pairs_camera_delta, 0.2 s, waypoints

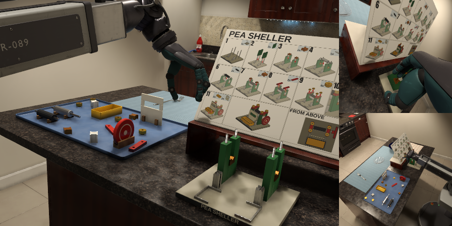R 45 -46 807, -3 98 21, 100 4 -1, 44, tips 15 18 122, 21 77 123, 4 77 123, -13 78 120, -27 79 107. Base. Camera 381, 7 -95 -29

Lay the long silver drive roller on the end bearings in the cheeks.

position x=-48 y=-7 z=+36 rotation rx=+1.4 ry=-5.4 rz=-0.7 thumb thumb_x=+0 thumb_y=+0 thumb_z=+0 ring ring_x=+0 ring_y=+0 ring_z=+0 little little_x=+0 little_y=+1 little_z=+0
